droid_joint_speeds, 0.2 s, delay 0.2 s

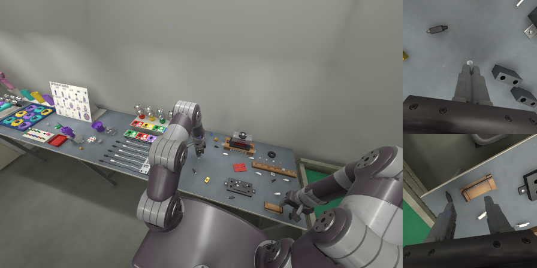R joints 23 27 30 117 4 7 -17, 326 -300 130, 0 1 -100, 18 98 1, 50. L joints 8 45 27 87 0 21 -60, 461 242 82, 0 0 -100, 79 61 0, 5. Torso joints 797. Base. Camera 15 30 869, 60 26 -76, 39 -92 0

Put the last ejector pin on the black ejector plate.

[0.00, 0.00, 0.00, 0.00, -0.01, 0.00, 0.01, 0.46, -0.50, -0.45, 0.01, 0.35, 0.01, 0.09, 0.50, 1.00, 0.000, 0.000, 0.000, 0.00]
